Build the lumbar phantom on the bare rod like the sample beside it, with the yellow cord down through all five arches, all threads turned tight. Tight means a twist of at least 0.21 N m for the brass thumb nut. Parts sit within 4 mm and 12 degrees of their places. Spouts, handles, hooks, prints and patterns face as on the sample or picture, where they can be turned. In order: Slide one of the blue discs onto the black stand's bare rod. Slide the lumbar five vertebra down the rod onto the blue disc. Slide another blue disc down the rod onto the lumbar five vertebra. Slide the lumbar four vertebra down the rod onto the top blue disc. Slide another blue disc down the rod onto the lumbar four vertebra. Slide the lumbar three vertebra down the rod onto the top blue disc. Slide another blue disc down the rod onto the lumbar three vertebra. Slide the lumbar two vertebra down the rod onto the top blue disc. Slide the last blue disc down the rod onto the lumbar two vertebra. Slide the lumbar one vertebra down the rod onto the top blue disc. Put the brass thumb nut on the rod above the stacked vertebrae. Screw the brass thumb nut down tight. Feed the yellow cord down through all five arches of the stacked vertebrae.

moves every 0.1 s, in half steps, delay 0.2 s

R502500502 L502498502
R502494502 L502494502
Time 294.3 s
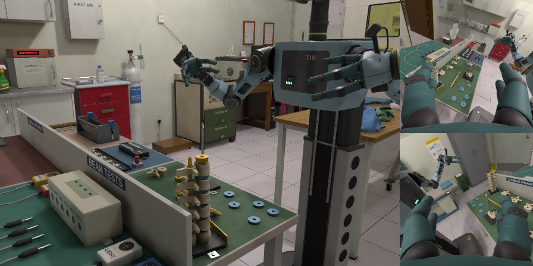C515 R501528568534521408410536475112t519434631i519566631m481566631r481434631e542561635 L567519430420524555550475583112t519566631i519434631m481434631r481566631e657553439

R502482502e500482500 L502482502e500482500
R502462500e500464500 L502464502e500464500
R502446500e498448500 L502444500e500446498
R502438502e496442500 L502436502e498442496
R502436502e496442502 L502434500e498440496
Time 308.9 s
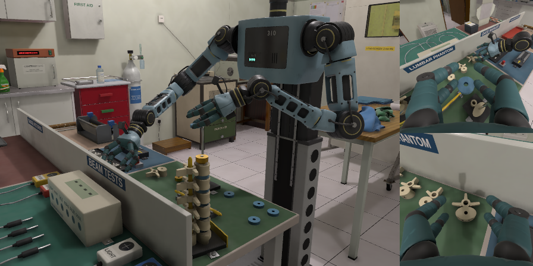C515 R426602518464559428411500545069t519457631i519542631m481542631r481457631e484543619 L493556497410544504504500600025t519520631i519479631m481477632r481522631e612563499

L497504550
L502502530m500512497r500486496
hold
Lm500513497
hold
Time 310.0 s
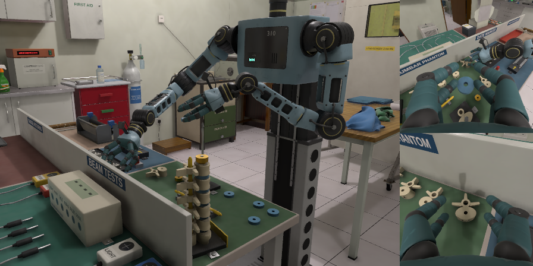C515 R426602518464559428411500545069t519457631i519542631m481542631r481457631e484543619 L488555509410544501501500600025t519520631i519479631m481477631r481521631e606565508

L506500498
Lm500516495r500485495
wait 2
R502504498 L524500500m500517495
R502508496 L548502501r500484495
R500514494 L568504501
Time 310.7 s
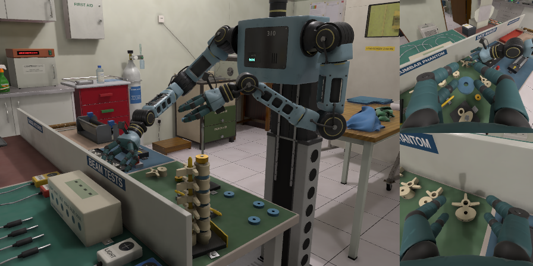C515 R426602518464559428411500545069t519457631i519542631m481542631r481457631e484543619 L488555509410544501501500600025t519520631i519479631m481478631r481522631e606565508

R502516494 L574504501m500517494
R500518492 L556508501
R498518492 L534512501m500518494
R498520492 L514518500r500483494
R498520494 L504526500
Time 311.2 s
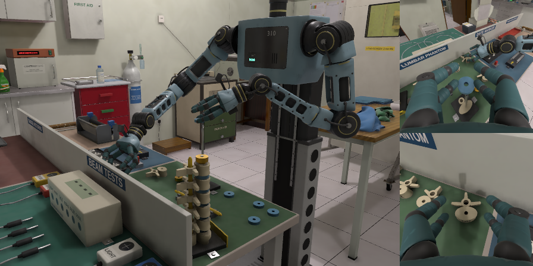C515 R426605517464559428411500545069t519457631i519542631m481542631r481457631e484544616 L500556509410544501502500600025t519520631i519479631m481478631r481522632e619563508

R498520494 L502548500
R500518494 L504570500m500518494
R500518494 L504592500r500482494e526492494
R500516494 L504604500
R498512494 L502608500
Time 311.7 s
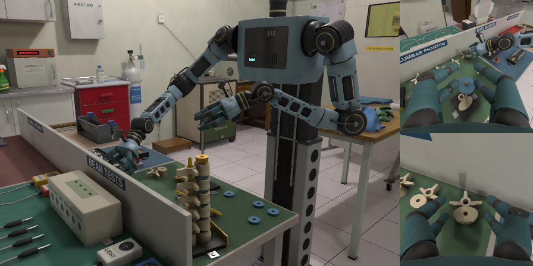C515 R425610515464559427411500545069t519457631i519542631m481542631r481457631e483544612 L501563509410544501502500600025t519520631i519479631m481478631r481522632e624562509

R500508496 L502610500m500519494r500482493
R502506498 L502610502r500481493
R502506498 L504610502m500519493
L504602502
R500506498 L504590500
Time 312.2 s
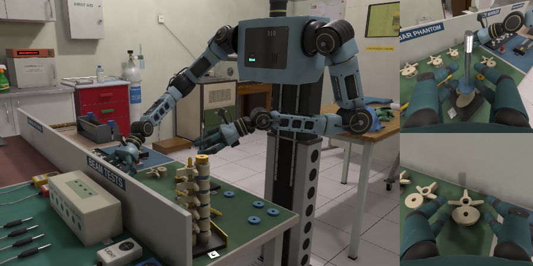C515 R424613514464559428411500545069t519457631i519542631m481542631r481457631e483544610 L501586509410543501502500600025t519520631i519479631m481479631r481522631e627561509

R500504498 L502568500
R502504498 L502544502r500480492
L502522502
hold
R502500502 Lm500520493r500480492
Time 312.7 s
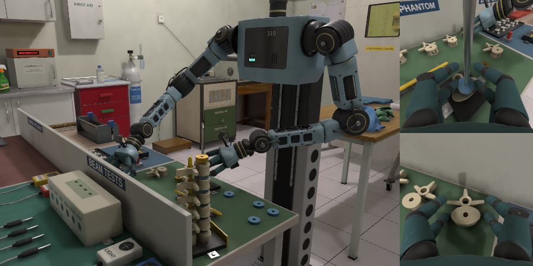C515 R424614514464559428411500545069t519457631i519542631m481542631r481457631e482544608 L501604509410543501501500600025t519520631i519479631m481479631r481522631e625562509

hold
Lr500480492
Lr500479492
Lt500510500i500490500m500510495r500489495
Lm500509495r500491495
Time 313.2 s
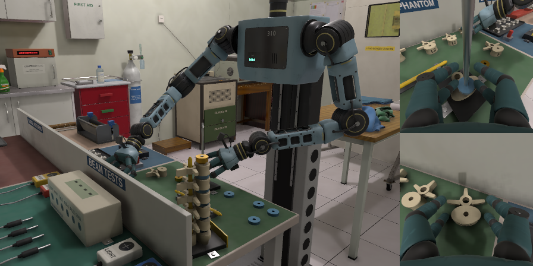C515 R424615514464559428411500545069t519457631i519542631m481542631r481457631e482544608 L501605509410543501501500600025t519520631i519479631m481478631r481522631e625562509

Li500492500m500507495r500492495
Lm500506497r500494497
Lm500505498r500495498
Lm500504499r500496499
Lm500503499r500498499
Lm500501500r500499500
Lm500500499r500501500
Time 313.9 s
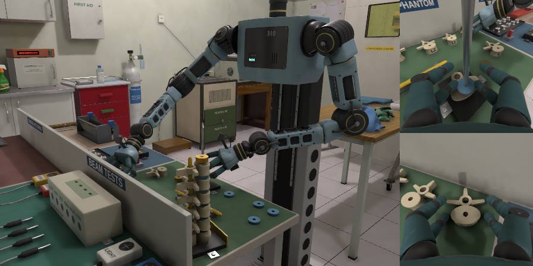C515 R424615514464559428411500545069t519457631i519542631m481542631r481457631e482544608 L501605509410544501502500600045t519530631i519470631m481477629r481523629e625562509

Lm500499501r500501501
Lm500498501r500502501
Lm500497501r500504501
Rm500492500r500508500 Lm500496501r500505501
Rm500486501r500514501 Lm500495501r500505501
Rm500484500r500516500
Rm500485499r500515499
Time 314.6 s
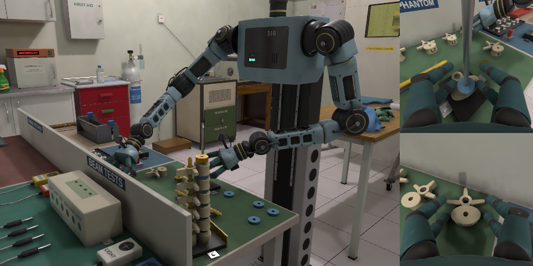C515 R424615514464559428411500545069t519457631i519542631m481539631r481461631e482544608 L501605509410544501502500600045t519530631i519470631m481473630r481528631e625562509

Rm500483498r500517498
Rm500482497r500518497
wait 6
R504498498
hold
hold
hold
R506474500 L508480500
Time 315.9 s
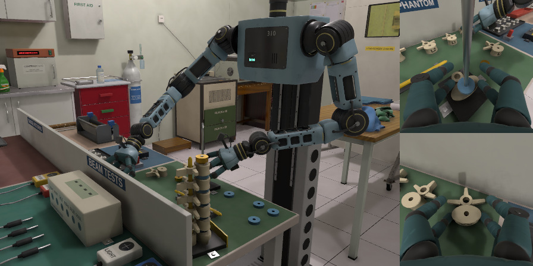C515 R424614514464559428411500545069t519457631i519542631m481533632r481467632e482544608 L501605509410544501502500600045t519530631i519470631m481470631r481530631e625562509

R514448498500502500500 L518462498
R536422495498506500500 L542450497
R560410493498510502500 L562450491
R582404491498516502500 L565458459e561468447
R594404490498520502500 L553470425500504500500e546464403
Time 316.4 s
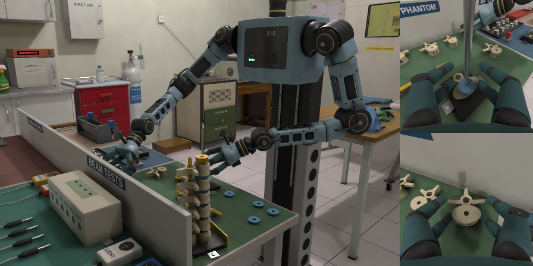C515 R426608513464559428411501545069t519457631i519542631m481533632r481467632e485546612 L503601509410544502502500600045t519530631i519470631m481470631r481530631e628561509

R600406486498522502500 L548488405500516500500e533444343
R602408484498522502500 L548504405500528502500e517416304
R602410484498520502500 L555516421500538502500
R602414486498520502500e562532481 L559522433500540500500
R602414488498520502500 L561524443500538500500
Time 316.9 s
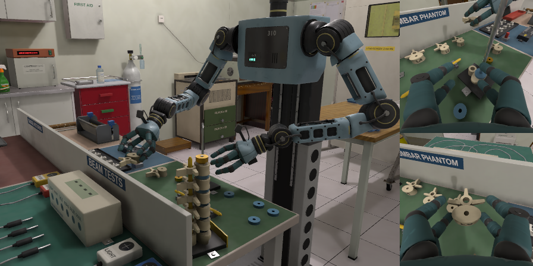C515 R445589511454558433418500557069t519457631i519542631m481533632r481467632e501556618 L515595496410544508509500600045t519530631i519470631m481470631r481530631e638551487

R606412486498520502500 L557524447500532498500
R608410486498518500500 L543518461500524498500
R610408484498518500500 L526510478
R610408486498518500500e555514431
R610410484498518500500e551510423
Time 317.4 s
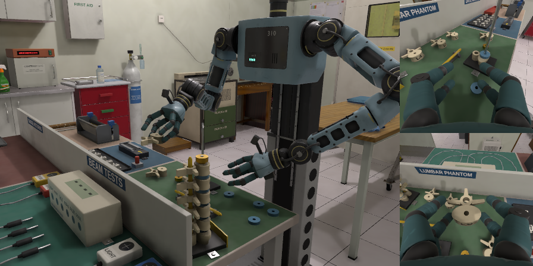C515 R466570508443557440427500569069t519457631i519542631m481533632r481467632e514562612 L526600484415543530533500594045t519530631i519470631m481470631r481530631e630527455

R606430486498516500500e547504431
R600456486500510500500e545502447
R584480487e537500467
R564494489e526500482
R538500495e514500492
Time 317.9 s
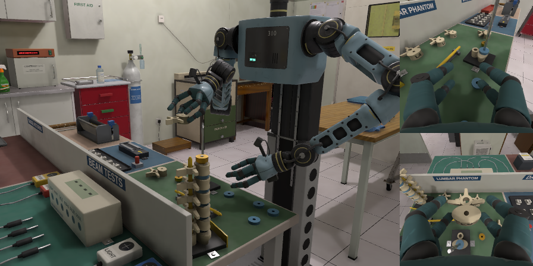C515 R487554505436556448437500578069t519457631i519542631m481533632r481467632e525564599 L527600483416544533536499593045t519530631i519470631m481470631r481530631e629525454

R520502498
hold
hold
hold
hold
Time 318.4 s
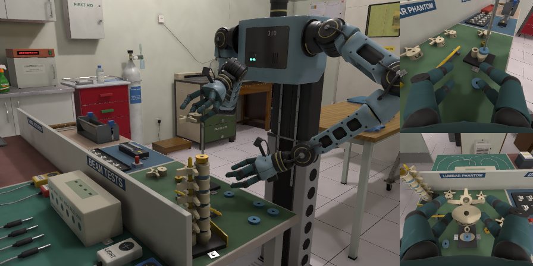C515 R496554504436556448437500578069t519457631i519542631m481533632r481467632e529564596 L527600483416544533536499593045t519530631i519470631m481470631r481530631e629525454

hold
R498498504 L500498504
R498500506 L498498506
hold
L498498506
R500498504
hold
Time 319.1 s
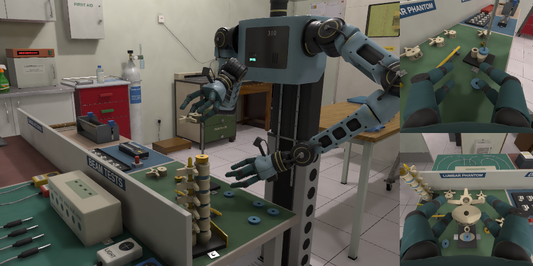C515 R496554504436556448437500577069t519457631i519542631m481533632r481467632e529564597 L527600483416544533536499593045t519530631i519470631m481470631r481530631e629525454

hold
R518500518500502500500
R534504531500504500500
R537508535
R532510529498504500500
R518514518
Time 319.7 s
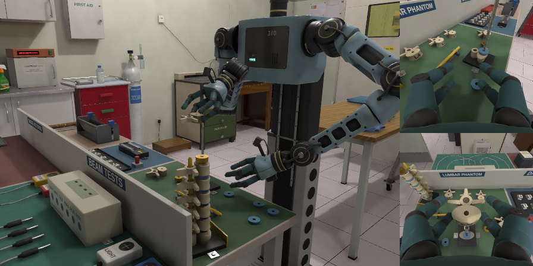C515 R498554506436556448437500578069t519457631i519542631m481533632r481467632e530564598 L527600483416544533536499593045t519530631i519470631m481470631r481530631e629525454

R508520508500502500500
R502538504e494500520
R500558502e490500528
R500582504e489500538
R500598504e491498540
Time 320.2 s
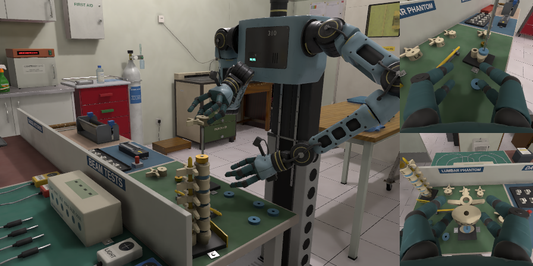C515 R502558509435556449439500579069t519457631i519542631m481533632r481467632e532565603 L527600483416544533536499593045t519530631i519470631m481470631r481530631e629525454

R500608504e493498538
R500610504e493496532
R500610502e496498522
R500610502e496498516
R500604502e496500508
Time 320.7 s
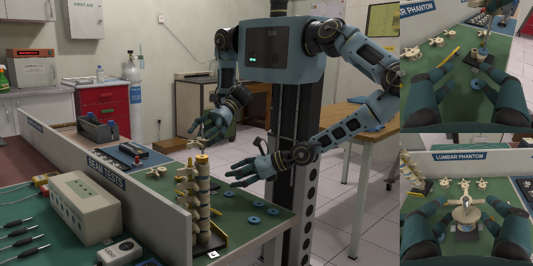C515 R502578509434556450439500579069t519457631i519542631m481533632r481467632e530564611 L527600483416544533536499593045t519530631i519470631m481470631r481530631e629525454

R500590504e496500504
R500568504
R500544504
R500522502
hold
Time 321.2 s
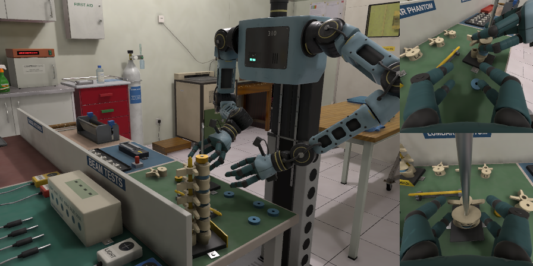C515 R502599509434556450439500579069t519457631i519542631m481533632r481467632e530564613 L527600483416544533536499593045t519530631i519470631m481470631r481530631e629525454

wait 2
R500500502m500491499r500509499
Rm500501500r500501500
Rt500498500i500502500m500502500r500498500
Rt500495500i500505500m500504500r500496500
Rt500494500i500506500m500512499r500487499
Rt500499500i500502500m500513499r500487499
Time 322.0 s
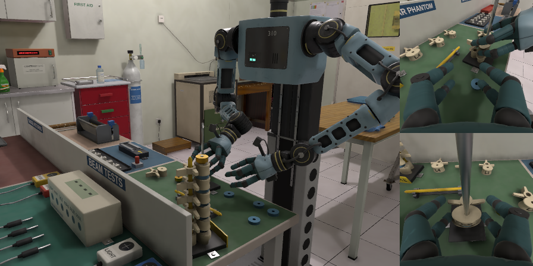C515 R502602509435556450439500579071t519456631i519543631m481535632r481466632e530564612 L527600483416544533536499593045t519530631i519470631m481470631r481530631e629525454

Rm500509499r500491499
Rm500503499
hold
hold
R504482506 L500500504
R512464512 L500502508
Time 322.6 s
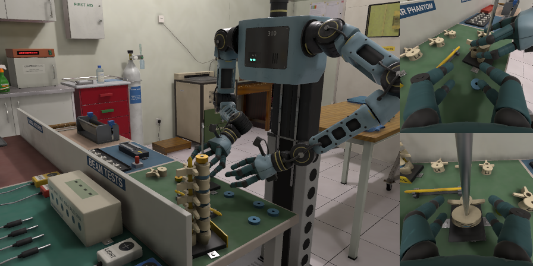C515 R502602509435556449439500579076t519454631i519546631m481546631r481454631e530564612 L527600483416544533536499593045t519530631i519470631m481470631r481530631e629525454

R530452526r500501500 L498504512
R543452543 L498504514
R533460565e507486556 L498506516
R505468580e489480574 L498508520
R465482587500504500500e467474579 L496510522
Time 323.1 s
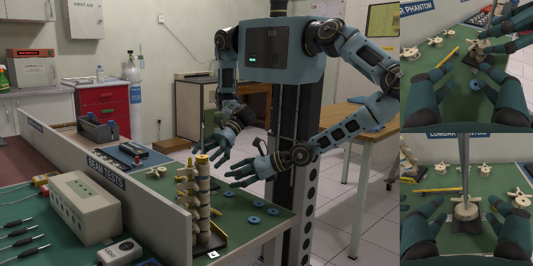C515 R507594513435557449439500579076t519454631i519546631m481546631r481454631e532564616 L527601485416544533536499593045t519530631i519470631m481470631r481530631e629526454

R431494585502506496500e457472575 L494510524
R407508571504510494500 L494510522
R393516554506512490500e473482536 L496508522
R387522544508514490500e480488520 L498508520
R387526540508516488500e474490512 L500508518
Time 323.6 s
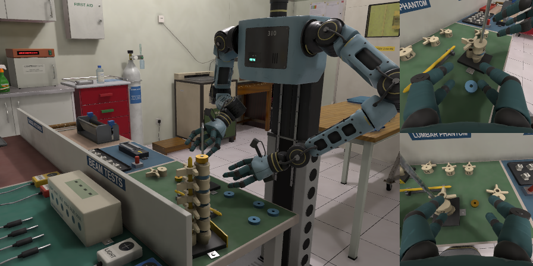C515 R496592530435559452441501581076t519454631i519546631m481546631r481454631e526558631 L526603489416544533536500593045t519530631i519470631m481470631r481530631e628530456

R387526540508516490500e460490505 L498506516
R391524538508516490500e454490501 L498504514
R405520532506512490500 L498504510
R428514525506510492500 L500504508
R458508515 L500502506
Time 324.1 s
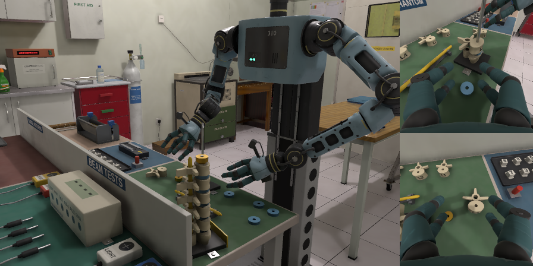C515 R472598538435567463450500587076t519454631i519546631m481546631r481454631e519556634 L525605492416544533536499593045t519530631i519470631m481470631r481530631e628533458

hold
hold
R502500502
hold
hold
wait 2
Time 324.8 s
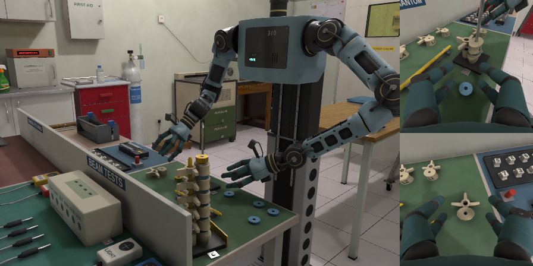C515 R465600541436569466453500588076t519454631i519546631m481546631r481454631e515555634 L525605493416544533536499593045t519530631i519470631m481470631r481530631e628534459

R502500500
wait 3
L500514502
L498528502498500500500
L496540504
L496544502
L496538504
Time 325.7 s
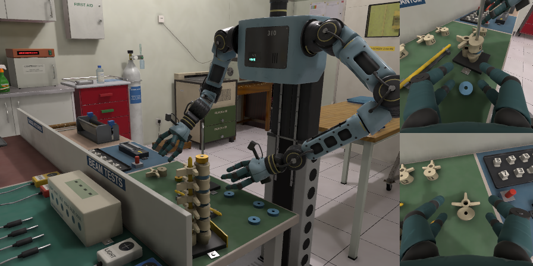C515 R465600541436569466453500588076t519454631i519546631m481546631r481454631e515555634 L525607493416544533536500593045t519530631i519470631m481470631r481530631e627535459

L496528502
L498520502
L498516502
hold
hold
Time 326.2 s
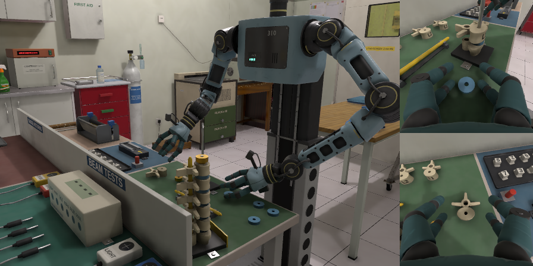C515 R465600541436569466453500588076t519454631i519546631m481546631r481454631e515555634 L523614493416544532536500593045t519530631i519470631m481470631r481530631e624539461

hold
Lt500495500i500505500m500505500r500495500
hold
Lt500495500i500505500
Lt500494500i500505500m500505500r500495500
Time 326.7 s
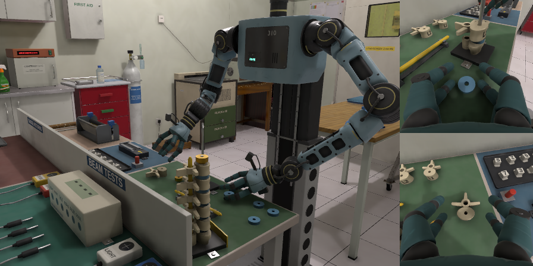C515 R465600541436569466453500588076t519454631i519546631m481546631r481454631e515555634 L523615493416544532536500593041t519528631i519472631m481471631r481529631e623539461

Li500505500m500505500r500495500
Lm500505500r500495500
Lm500505500r500495500
Lt500496499i500505499m500505499r500495499
Lt500499500i500501500m500505500r500497500
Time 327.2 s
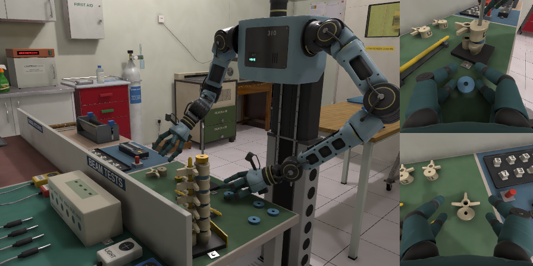C515 R465600541436569466453500588076t519454631i519546631m481546631r481454631e515555634 L523615493416544532536500593027t519521631i519478631m481475631r481524631e623539461

hold
Lm500506499r500497499
Lt500501500i500499500m500506499r500496499
Lm500507499
Lm500507499r500495499
Lm500508499
L502490502m500508498r500494499
L502466502500498500500m500508498
L492436502500492500500m500508498
L478410502500484500500m500508498r500493498
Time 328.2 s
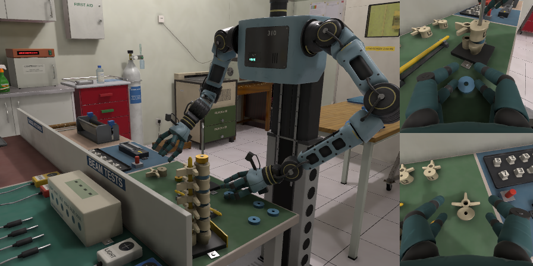C515 R465600541436569466453500588076t519454631i519546631m481546631r481454631e515555634 L523615493416544532536500593025t519521631i519480631m481477632r481523632e623539461

L464394501500476500500m500508498r500492498
L452384499500470502500m500508498e555546581
L446380493500464502500r500491498
L442378489500460502500m500509498
L440378487500458500500m500509497r500490497
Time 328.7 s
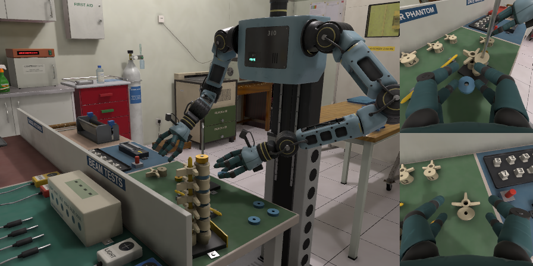C515 R465600541436569466453500588076t519454631i519546631m481546631r481454631e515555634 L516595494413544521523500597025t519521631i519479631m481478632r481523632e633541468

L440378489500458500500
L440378491498458502500r500489497
L440376493500458502500e406564595
L440388507500462502500m500510497r500489497e389554588
L436406529500468502500r500488497e383540584
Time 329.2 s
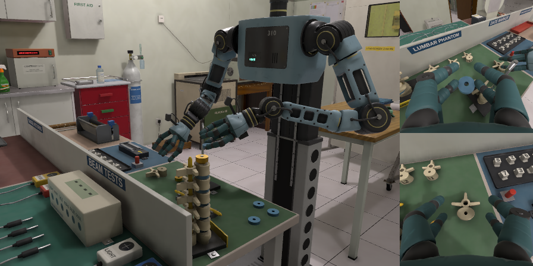C515 R465600541436569466453500588076t519454631i519546631m481546631r481454631e515555634 L504570491411544495494500600025t519521631i519479631m481478631r481523632e630556490

L439436555500476502500e397526582
L447466573
L461488573m500511497r500487496
L475500560
L485502540
